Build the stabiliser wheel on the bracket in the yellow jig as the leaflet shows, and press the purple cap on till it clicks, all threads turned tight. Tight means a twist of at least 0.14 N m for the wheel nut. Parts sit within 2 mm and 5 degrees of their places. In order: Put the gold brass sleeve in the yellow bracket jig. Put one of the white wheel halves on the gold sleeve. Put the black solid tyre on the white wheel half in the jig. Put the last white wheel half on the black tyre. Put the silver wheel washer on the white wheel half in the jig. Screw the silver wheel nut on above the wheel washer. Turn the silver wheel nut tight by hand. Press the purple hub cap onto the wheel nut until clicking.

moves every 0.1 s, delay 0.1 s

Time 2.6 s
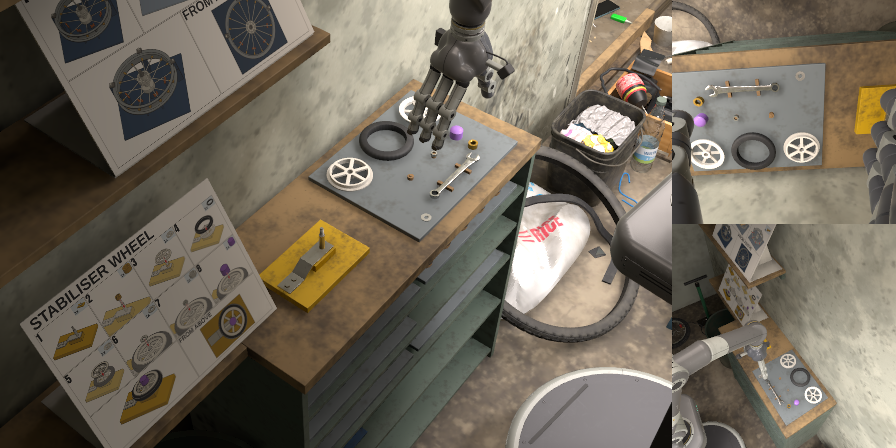C546 R561779597500600500429500430152t500408676i530590678m500590678r470590678e644671560

hold
Ri500503499r500503499
Ri500513494r500513494
Ri500520490r500520490
Ri500527483r500527483
Ri500521485r500521485
Ri500513490r500513490
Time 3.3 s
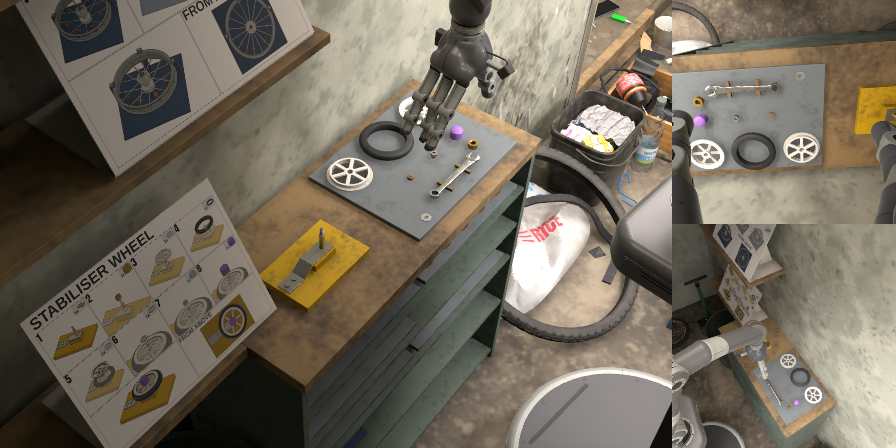C546 R561779597500600500429500430152t500407676i530618663m500590678r470618663e644671560

Ri500507494r500507494
hold
Rt500501500m500499500
R502504504500501500500t500509500m500491500
R504511510500502500500t500512500m500488500
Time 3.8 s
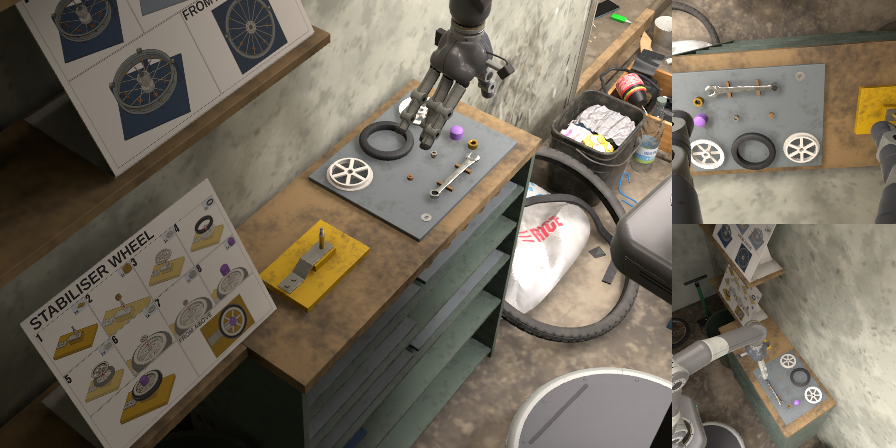C546 R561780597500600500428500430152t500410676i530625657m500587679r470625657e644671560

R506520517500504500500t500511499m500489499
R509528524500505500500t500509499m500490499
R511533529500506500500t500507500m500489500
R512535531500507500500t500507500m500488500
R512536531500507501500t500507500m500488500
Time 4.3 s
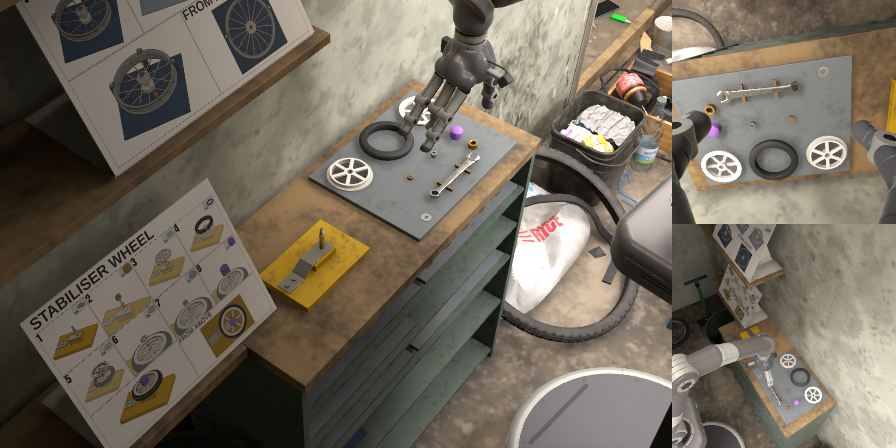C546 R566795610501600499421500438119t500425676i530625657m500567678r470625657e638675568

R512537532501507501500t500507500m500488500
R512536532501507500500t500508500m500488500
R511536531501507500500t500508499m500488500
R512536532501508501500t500509499m500488496
R512536531500507501500t500509500m500488491
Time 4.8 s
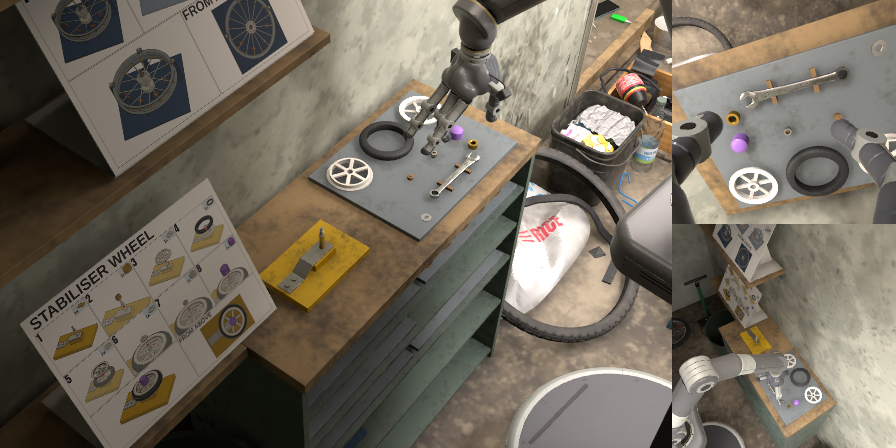C546 R573816628500600500413500450089t500436676i530625657m500548677r470625657e631683581

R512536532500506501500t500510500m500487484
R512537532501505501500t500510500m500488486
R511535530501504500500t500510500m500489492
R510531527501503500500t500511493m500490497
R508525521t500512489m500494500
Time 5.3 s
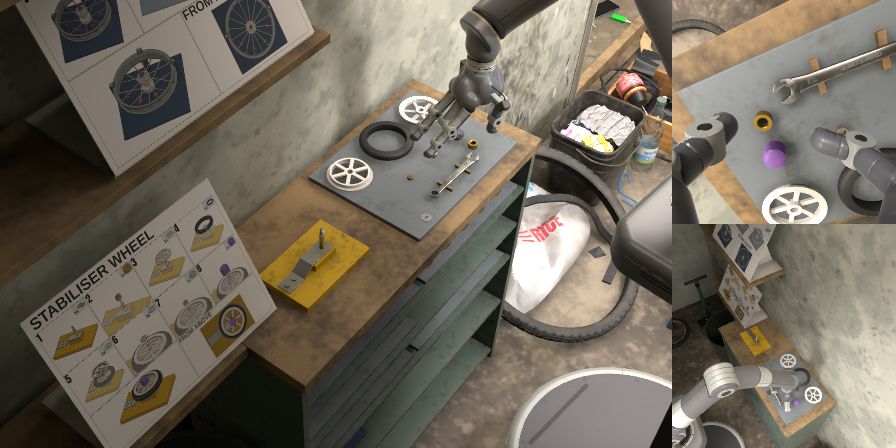C546 R579835644501600499409500458055t500451675i530625657m500529660r470625657e627695596

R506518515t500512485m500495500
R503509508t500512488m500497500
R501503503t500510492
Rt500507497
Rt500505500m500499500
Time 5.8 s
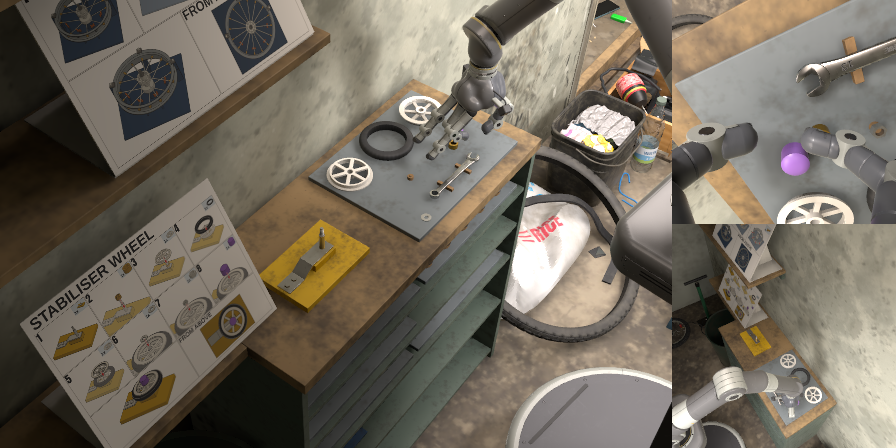C546 R581840649500600500409500458032t500469657i530625657m500524660r470625657e626698600

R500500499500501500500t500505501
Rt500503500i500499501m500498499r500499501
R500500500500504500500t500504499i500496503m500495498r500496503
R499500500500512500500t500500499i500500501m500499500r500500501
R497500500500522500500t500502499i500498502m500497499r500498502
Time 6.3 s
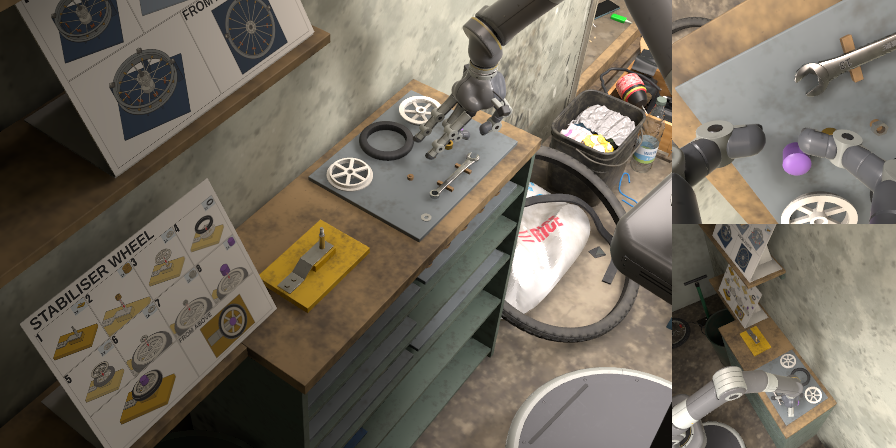C546 R580840649500600500406500467024t500474657i530622659m500520659r470622659e625698599

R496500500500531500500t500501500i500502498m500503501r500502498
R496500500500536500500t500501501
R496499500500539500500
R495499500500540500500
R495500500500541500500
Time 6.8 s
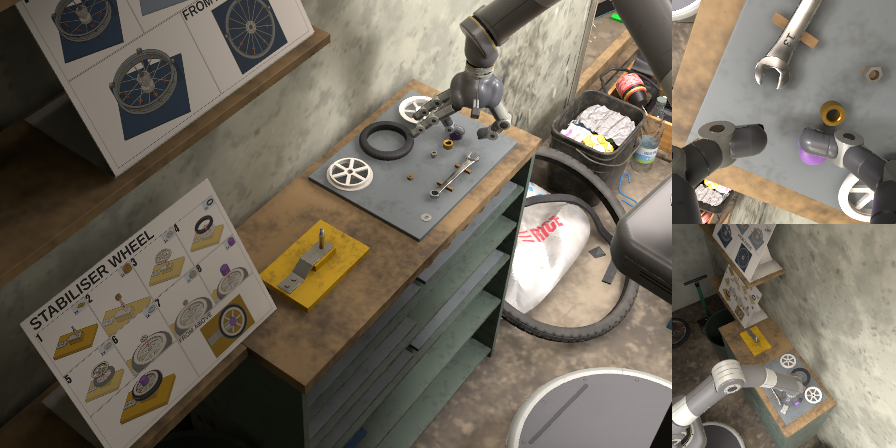C546 R578840649500600500406500535025t500474658i530624657m500523660r470624657e619699594

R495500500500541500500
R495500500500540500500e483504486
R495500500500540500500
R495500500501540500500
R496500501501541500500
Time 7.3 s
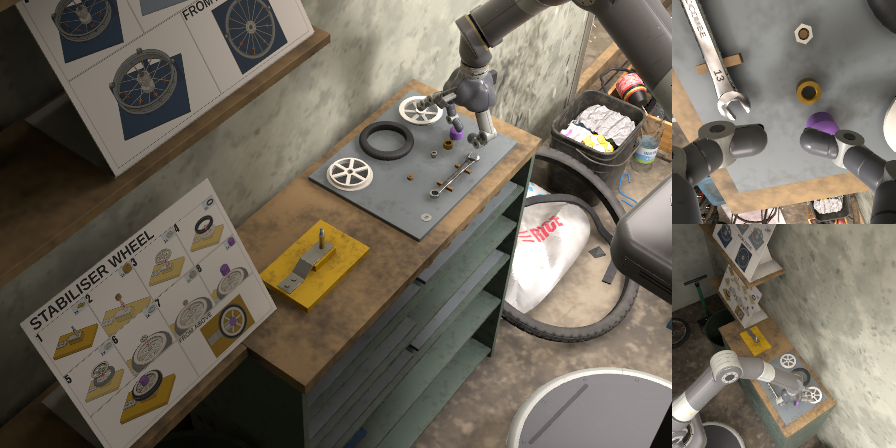C546 R575840649500600500459500591025t500474658i530624657m500523660r470624657e610701587

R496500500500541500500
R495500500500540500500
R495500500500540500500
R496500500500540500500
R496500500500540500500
